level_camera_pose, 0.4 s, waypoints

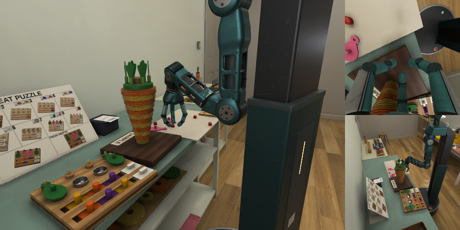R -4 326 909, 0 100 -1, 12 -1 -99, 32, tips 0 -24 152, 21 12 153, -21 12 152. Base. Camera 1185, -1 30 95, 100 3 0
R499582477500600499512499401032t500500500i500500500m500500500 B500500500

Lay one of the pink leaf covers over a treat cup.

R477585512500600500543500410033
